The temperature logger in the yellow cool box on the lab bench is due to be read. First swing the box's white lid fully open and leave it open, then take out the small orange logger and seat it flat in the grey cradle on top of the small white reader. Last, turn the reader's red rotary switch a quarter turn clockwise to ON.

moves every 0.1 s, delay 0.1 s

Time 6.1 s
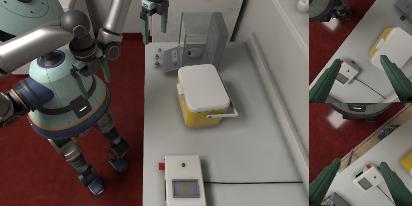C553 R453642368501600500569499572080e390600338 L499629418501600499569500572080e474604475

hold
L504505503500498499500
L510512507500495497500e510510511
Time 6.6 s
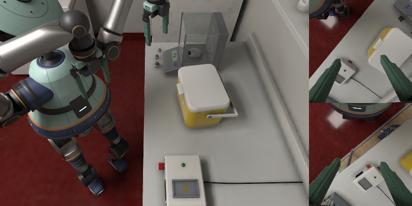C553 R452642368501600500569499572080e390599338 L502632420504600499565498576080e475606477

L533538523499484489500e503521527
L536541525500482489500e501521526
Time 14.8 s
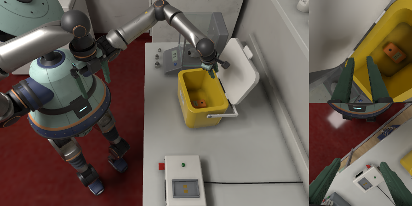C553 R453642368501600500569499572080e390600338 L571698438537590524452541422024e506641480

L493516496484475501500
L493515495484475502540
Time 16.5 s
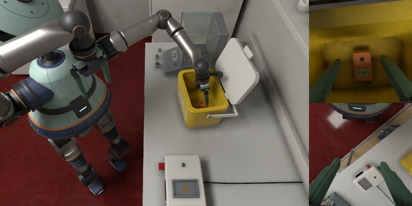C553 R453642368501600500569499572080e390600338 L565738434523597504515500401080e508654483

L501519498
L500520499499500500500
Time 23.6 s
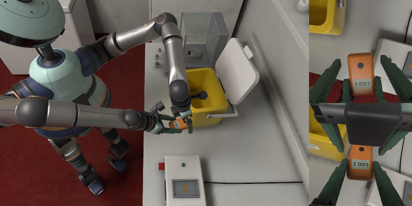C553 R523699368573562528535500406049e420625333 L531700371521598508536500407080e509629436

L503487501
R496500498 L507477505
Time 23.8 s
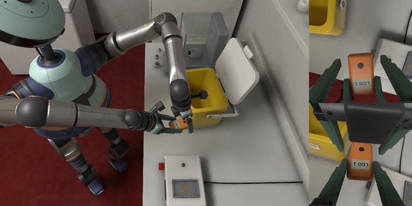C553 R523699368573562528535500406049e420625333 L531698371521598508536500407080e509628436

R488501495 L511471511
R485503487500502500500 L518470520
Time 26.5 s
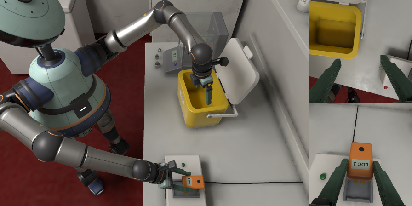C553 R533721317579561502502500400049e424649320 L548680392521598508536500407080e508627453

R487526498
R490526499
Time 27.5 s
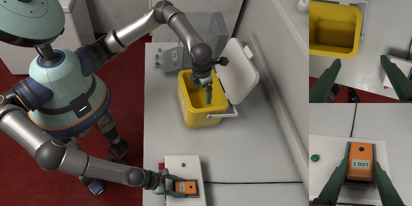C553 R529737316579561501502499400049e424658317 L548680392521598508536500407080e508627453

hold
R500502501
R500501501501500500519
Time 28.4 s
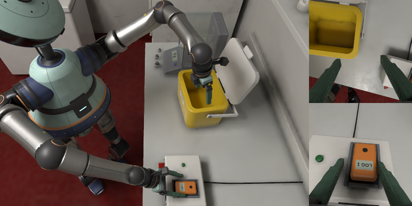C553 R529737318579561503503501400066e424658317 L548680393521598508536500407080e508627453

R488475504497499497500
R486479517495496493500
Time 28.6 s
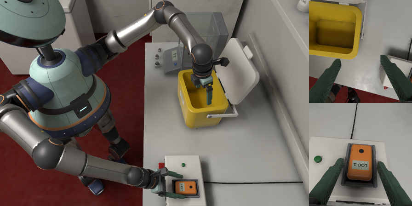C553 R527733317579561502502500400068e423653317 L548680392520598508536500407080e508627453

R484489532490493488500e495484500
R480501543484492484500e501500501
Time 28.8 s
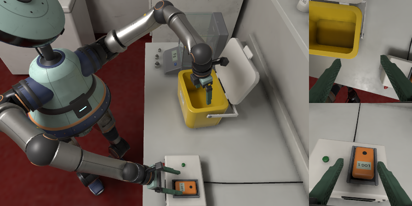C553 R524728320582557502505496400068e421647317 L548680392521598508536500407080e508627453

R474506543479495484500e507507506
R468507539476499487494e512509512
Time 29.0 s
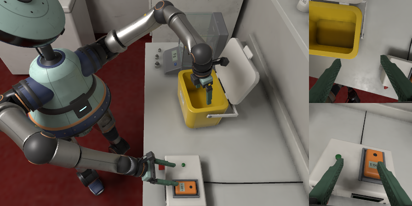C553 R520728329588547501509484402068e421646317 L548680392521598508536500407080e508627453

R464506531473502492500e513510514
R464506522472504497474e511515511
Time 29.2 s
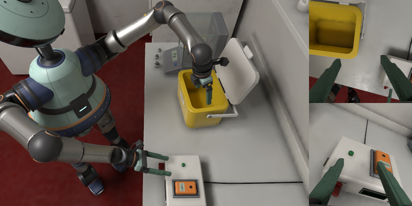C553 R513729338592538494508466406062e424648320 L548680392521598508536500407080e508626453

R467510516474505500500e510522508
R473515512478505501500e508530504
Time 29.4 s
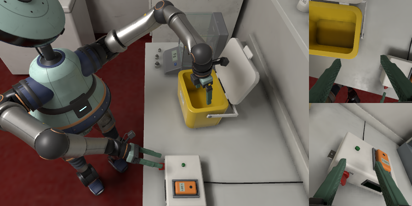C553 R505731343593533484504447415053e426650322 L548680392521598508536500407080e508627453

R485525507486503501500e504541499
R496532503494502501500e498545494 Le500500500
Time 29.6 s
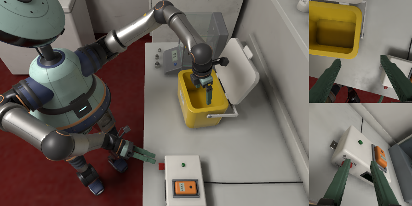C553 R498734345592531475502434425036e428656323 L548680392521598508536500407080e508627453

R502529500498501500500e494540492
R502521500e493530493
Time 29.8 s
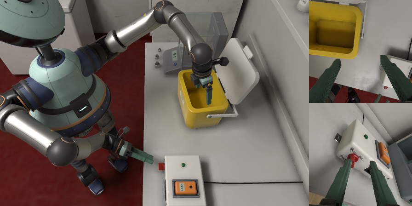C553 R497741346591530472501430429036e428666322 L548680392521598508536500407080e508627453

R501511500e495515495
hold
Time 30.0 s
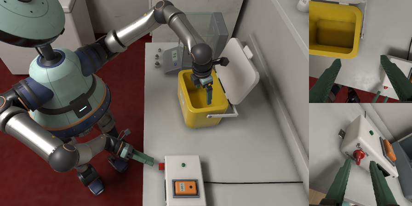C553 R498746346591530471501429429036e426673321 L548680392521598508536500407080e508626453

hold
hold
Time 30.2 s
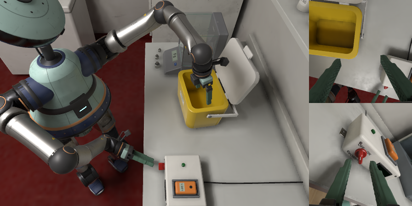C553 R498747346591530472501430429036e426675320 L548680392521598508536500407080e508627453

R506503498e497505497
R513507495500500500494e494513495
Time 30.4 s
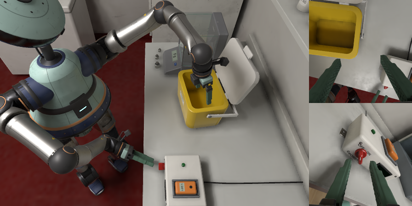C553 R498747346591530472501430429036e426674320 L548680392521598508536500407080e508627453

R516508494e493517495
R515506494500501500492e493516496
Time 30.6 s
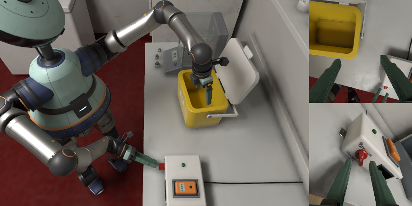C553 R501748345591530472501430429031e424677319 L548680392521598508536500407080e508626453

R514505495e495513498
R511504496500500500473e497508499
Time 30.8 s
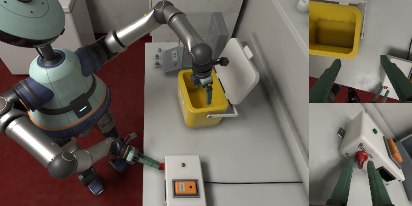C553 R505750344591530471501430429027e423681319 L548680392521598508536500407080e508627453

R506503498e498504499
Re499503500
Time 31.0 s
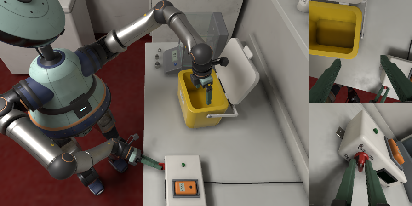C553 R507751343591530471501430429013e422683319 L548680392521598508536500407080e508627453

hold
hold
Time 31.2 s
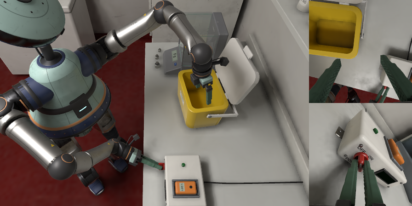C553 R507750343591530471500429429011e422683318 L548680392521598508536500407080e508627453

R500500501504500500500
R500500501508500500500e491505491
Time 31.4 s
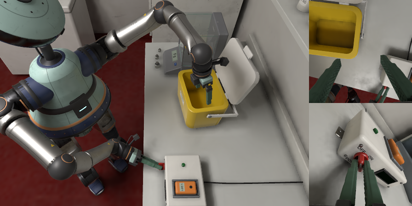C553 R507750343591530471500430429011e422683318 L548680392521598508536500407080e508627453

R500500501514500500500e482512484
R500500501519500500500e477514481
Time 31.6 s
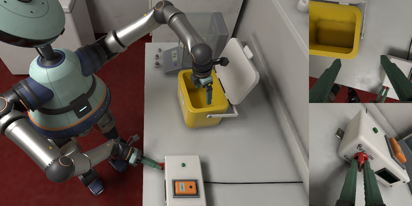C553 R507751343591532474501436424011e420684317 L548680392521598508536500407080e508627453

R500500501522500500500
R500500501525500500500
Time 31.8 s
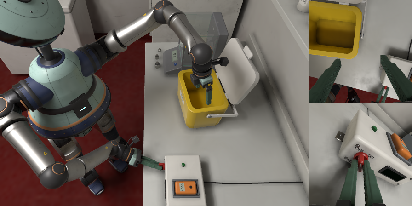C553 R507751343591537479501448414011e416687312 L548680392521598508536500407080e508626453

R500500501526500500500
R500499501526500500500
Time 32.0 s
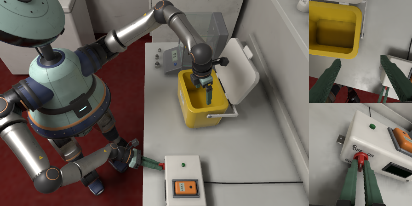C553 R507751343591540487501466406011e412688309 L548680392521598508536500407080e508626453

R500499501526500500500
R500499500526500500500
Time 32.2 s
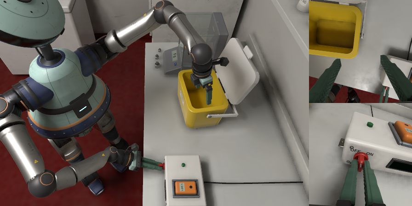C553 R507751343590542495501485401011e408689306 L548680392521598508536500407080e508626453

R500499500526501500500
R500499500525501499500
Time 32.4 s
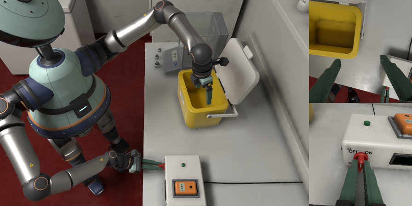C553 R507751344590543504502505400011e403691304 L548680392521598508536500407080e508626453

R500499500526501499500
R500498500526501500500
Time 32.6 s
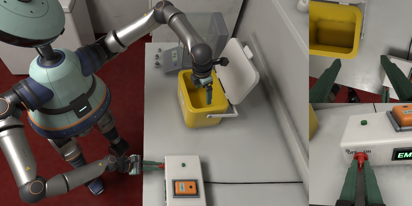C553 R507751344590541512502525403011e399694303 L548680392521598508536500407080e508626453

R500498500526501500500
R500498499525501500500
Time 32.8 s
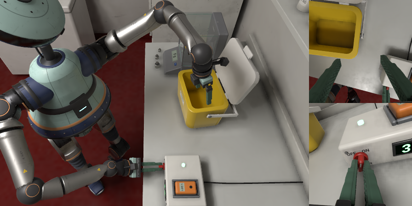C553 R507751344590539520501544410011e395698303 L548680392521598508536500407080e508626453

R500498499522501500500
R500498499519501500500
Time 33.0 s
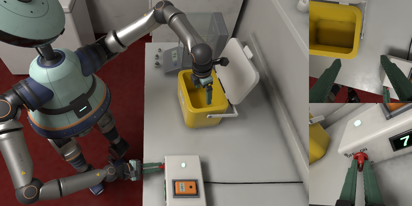C553 R507751344590535527501560420011e391703304 L548680392521598508536500407080e508626453

R500498498513501499500
R500498498508501499500
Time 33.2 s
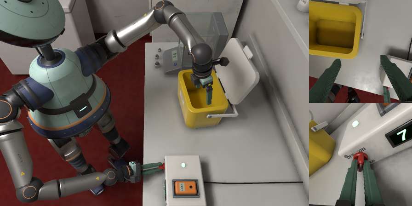C553 R507751344590531532501570428011e389708306 L548680392521598508536500407080e508626453

hold
hold
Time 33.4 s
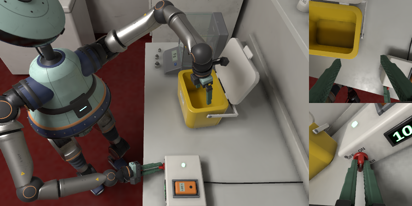C553 R507751344590530532501572430011e388709307 L548680392521598508536500407080e508626453

R500499499501500500500
R500500500500500500522
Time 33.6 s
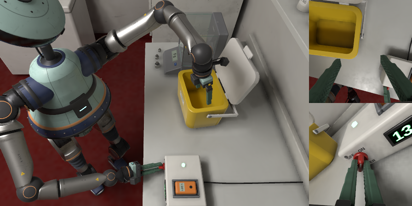C553 R507751344590530532501572430011e388709307 L548680392521598508536500407080e508626453

hold
hold
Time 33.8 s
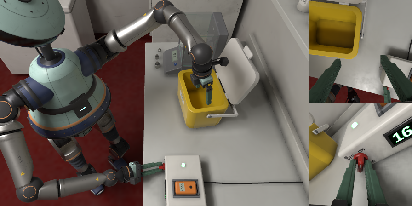C553 R507751344590530532501571430022e388709307 L548680392521598508536500407080e508626453

hold
R499500500500500500505
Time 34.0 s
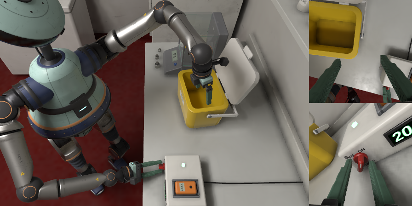C553 R507751344590530532501572430033e388709307 L548680392521598508536500407080e508626453

R493498498
R485495495500500500514
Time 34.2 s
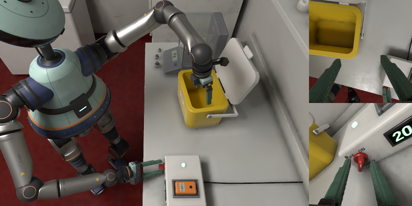C553 R507751344590530532501572430038e388709307 L548680392521598508536500407080e508626453

R476492492
R470490490500500500525
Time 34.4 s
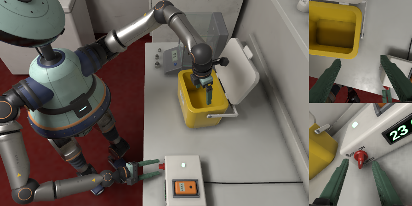C553 R503749343590530532501572430051e385708305 L548680392521598508536500407080e508626453

R468489489
R470490490500499500519
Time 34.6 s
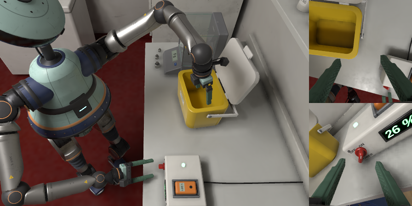C553 R496747341590530531501572430065e379706302 L548680392521598508536500407080e508626453

R477493492
R486495495
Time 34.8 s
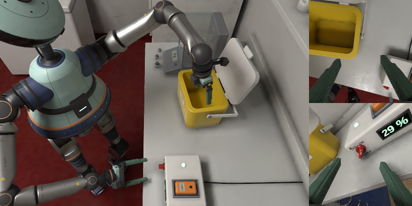C553 R489745338590530532501571430080e372704299 L548680392521598508536500407080e508626453

R493497498
R498499500
